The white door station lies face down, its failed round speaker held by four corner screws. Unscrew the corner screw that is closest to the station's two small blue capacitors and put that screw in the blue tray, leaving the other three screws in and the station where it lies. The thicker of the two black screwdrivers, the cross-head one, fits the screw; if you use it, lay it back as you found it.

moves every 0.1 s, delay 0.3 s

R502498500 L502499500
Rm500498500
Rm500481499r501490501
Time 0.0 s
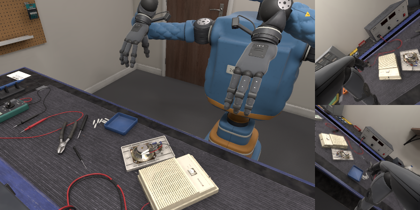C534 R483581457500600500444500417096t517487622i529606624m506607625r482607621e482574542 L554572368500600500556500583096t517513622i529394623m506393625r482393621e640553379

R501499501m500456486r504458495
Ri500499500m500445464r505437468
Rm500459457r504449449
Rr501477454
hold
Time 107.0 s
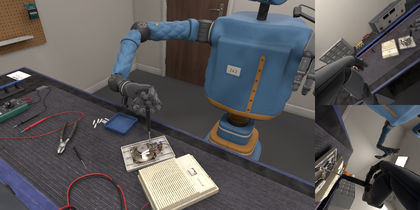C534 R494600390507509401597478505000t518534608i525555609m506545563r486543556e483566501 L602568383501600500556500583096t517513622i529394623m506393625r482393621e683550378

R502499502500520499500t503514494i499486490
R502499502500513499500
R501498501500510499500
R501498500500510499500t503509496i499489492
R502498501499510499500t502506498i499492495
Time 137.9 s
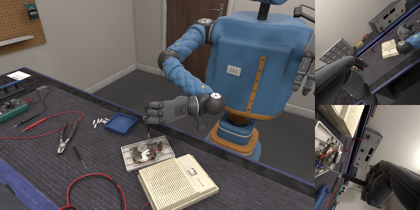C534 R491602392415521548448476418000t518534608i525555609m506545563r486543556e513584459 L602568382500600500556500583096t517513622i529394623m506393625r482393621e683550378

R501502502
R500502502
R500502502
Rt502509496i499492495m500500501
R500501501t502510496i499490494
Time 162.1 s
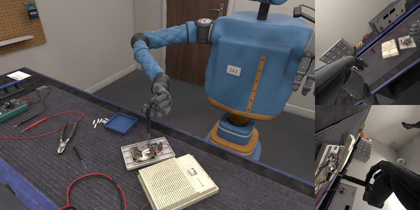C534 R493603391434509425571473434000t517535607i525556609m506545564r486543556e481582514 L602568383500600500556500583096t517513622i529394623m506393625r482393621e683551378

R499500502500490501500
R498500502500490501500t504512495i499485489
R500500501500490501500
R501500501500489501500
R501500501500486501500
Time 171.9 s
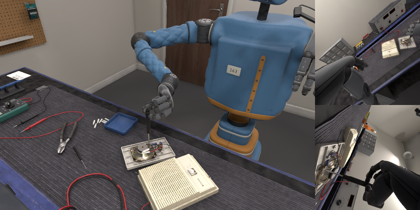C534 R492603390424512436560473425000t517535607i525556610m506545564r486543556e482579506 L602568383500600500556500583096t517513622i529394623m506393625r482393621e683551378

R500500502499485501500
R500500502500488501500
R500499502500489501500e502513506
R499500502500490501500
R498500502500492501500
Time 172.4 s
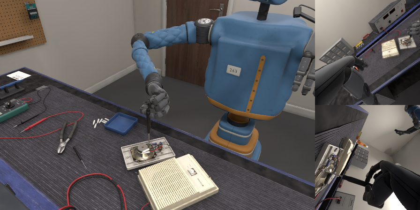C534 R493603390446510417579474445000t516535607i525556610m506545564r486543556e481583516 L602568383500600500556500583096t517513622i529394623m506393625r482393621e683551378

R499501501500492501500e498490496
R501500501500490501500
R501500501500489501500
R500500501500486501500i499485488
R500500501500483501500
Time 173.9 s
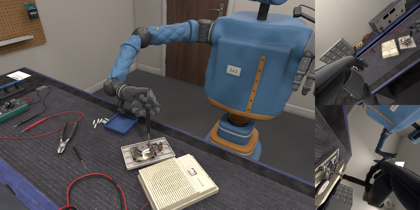C534 R493603391524506403595481523000t517535607i525556610m506545564r486543556e484571497 L602568383501600500556500583096t517513622i529394623m506393625r482393621e683551378

hold
hold
R501498500
R501495500
R501492500
R501492501
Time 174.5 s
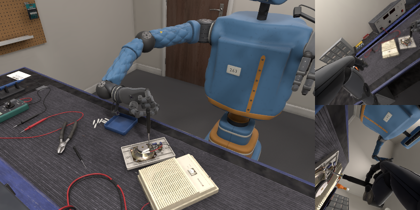C534 R494603391535507407592482533000t517535607i525556610m506545564r486543556e488573487 L602568383501600500556500583096t517513622i529394623m506393625r482393621e683550378

R502493501499505499500t504508498i499488490m500500499
R502495501499512499500t503505499i500492494
R502496502500516499500i500491493
R502497502500518498500t502508497i499490493
R502497501500520498500t502509496i499489492
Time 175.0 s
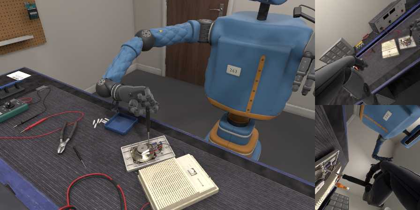C534 R494601390532507406593481531000t517535607i525556610m506545564r486543556e487571489 L602568382501600500556500583096t517513622i529394623m506393625r482393621e683550378

R502497501501522498500t502511495i499488491
R503497501501524498500t503512495i499487491
R503497501500524498500t503513494i499486490
R502498501501518499500
R502499501501512499500
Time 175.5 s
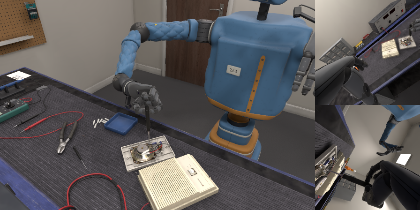C534 R493600390497507400597478496000t517534608i525555609m506545563r486543556e481567507 L602568383501600500556500583096t517513622i529394623m506393625r482393621e683550378

R502498501500510499500t503512495i499487491
R501499501500509499500t503510496i499489492
R501498500500509500500t502506498i499492495
R501498500500510500500i499492494e503523503
R503498501499509499500
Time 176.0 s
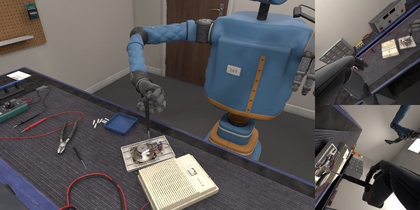C534 R493600390468509406591476467000t517534608i525555609m506545563r486543556e480577517 L602568383501600500556500583096t517513622i529394623m506393625r482393621e683550378

R503497501499508499500
R502498500500509500500i499492495
R501498500500509500500i499492494
R501499501501509500500i499492495
R501499501501509499500
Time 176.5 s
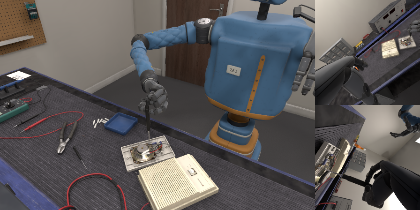C534 R493600390452510413583474451000t517534608i525555609m506545563r486543556e481584518 L602568383501600500556500583096t517513622i529394623m506393625r482393621e683550378

R502498500500511499500i499492494
R501498499500519498500i499492495
R502499498501527498500
R502500498502530498500i499492494
R502500499501530498500t502508497i499491494m500500501
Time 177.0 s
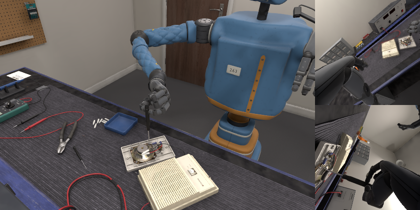C534 R492600390439511422574474438000t517534608i525555609m506545563r486543556e480579514 L602568383501600500556500583096t517513622i529394623m506393625r482393621e683550378

R501499499501530498500t502510496i499489493e518506452
R501500499501529497500t502511495i499488492
R501499498500528497500t503512495i499487491
R501500499500527498500t503514494i499486490
R501499499500525498500e527505463
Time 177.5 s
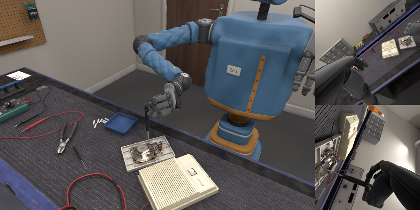C534 R491600391407516466529474408000t517534608i525555609m506545563r486543556e486580493 L602568383501600500556500583096t517513622i529394623m506393625r482393621e683550378

R500500499500523498500
R500499499500521499500
R500500500500519499500
R500499500500516499500
R500500500500513499500t503509496i499490493m500500499
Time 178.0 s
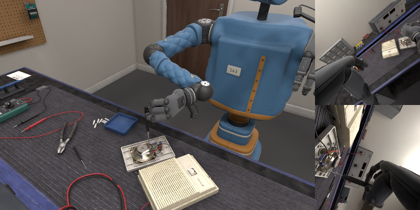C534 R491601391403520513482475405000t517534608i525555609m506545564r486543556e499583472 L602568382501600500556500583096t517513622i529394623m506393625r482393621e683550378

R500499501500507499500t502506498i499493495
hold
hold
hold
R500498500
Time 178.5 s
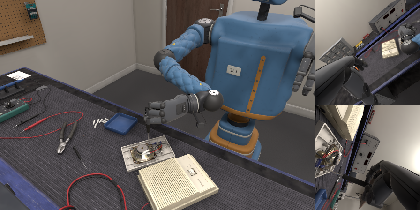C534 R491602391410521538457476413000t517534608i525555609m506545563r486543556e509585462 L602568382501600500556500583096t517513622i529394623m506393625r482393621e683550378

R500497499
hold
hold
R500500502
R500501502
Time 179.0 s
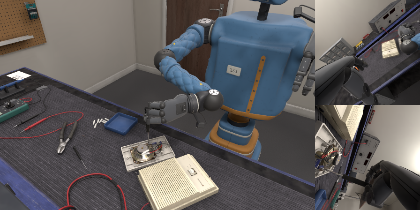C534 R491602391410522539457476413000t517534608i525555609m506545563r486543556e510585462 L602568382500600500556500583096t517513622i529394623m506393625r482393621e683550378

R500501502
R500501502
R501501502
R501501502
R500502502
R500502502t502507497i499492494
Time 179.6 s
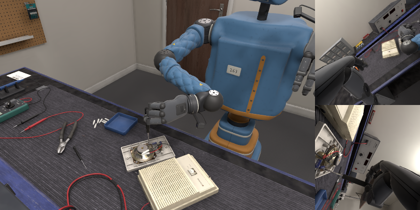C534 R491602391410522538457476413000t517534608i525555609m506545563r486543556e510585462 L602568382500600500556500583096t517513622i529394623m506393625r482393621e683550378

Rt502508496i499491493m500500501
Rt502510496i499490493
Rt503511495i499488492
Rt503512494i499487491
Rt503514493i499486490
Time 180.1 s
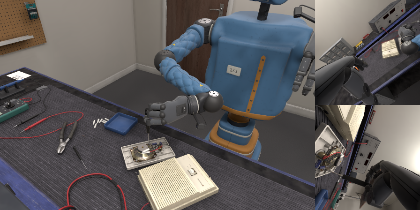C534 R492603391410522538457476413000t517534608i525555609m506545563r486543556e510586462 L602568382500600500556500583096t517513622i529394623m506393625r482393621e683550378

R500501502500498500500
R501501502500495500500
R500500502500491501500
R500500502500488501500e485497513
R500500503499486501500
R500500503499483501500
R500500503500482501500
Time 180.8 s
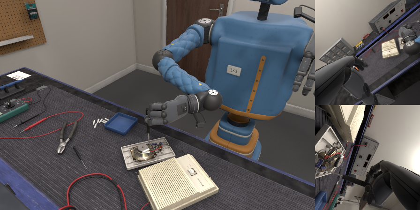C534 R492603391407521532464475410000t517534608i525555609m506545564r486543556e507586465 L602568382500600500556500583096t517513622i529394623m506393625r482393621e683550378

R500500503500482502500
R500500503499482502500e480494525
R500500503499481501500
R500500503499481501500
R500500503500481502500
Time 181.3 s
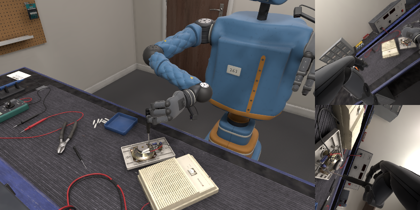C534 R492603391402519502493474404000t517535608i525555609m506545564r486543556e496584476 L602568383500600500556500583096t517513622i529394623m506393625r482393621e683550378

R500500503500481502500
R500500503499482501500
R500500503499482501500e488494528
R500500503499481501500
R500500503500481501500
